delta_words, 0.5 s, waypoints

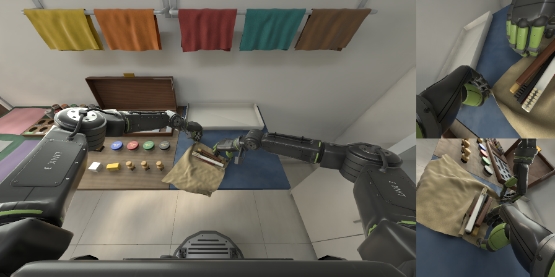R 70 589 387, -4 100 3, -87 -5 49, 43, tips 15 18 124, 21 75 125, 4 75 125, -12 76 122, -27 78 109. L -65 583 501, -1 100 0, -77 -1 -64, 0, tips 16 -44 121, 20 -55 125, 4 -53 123, -12 -51 121, -27 -53 109. Base. Head 0 49. Camera 1406, 0 75 66, 100 0 0

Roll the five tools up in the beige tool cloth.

R left 1 down 3 tipnear 1 tipright 1 close 8t501506500i501496501m500495500r500495500l500495500 L right 0 tipaway 0 open 1t501490496i500508497m500501500r500500500l500499500 B500500500
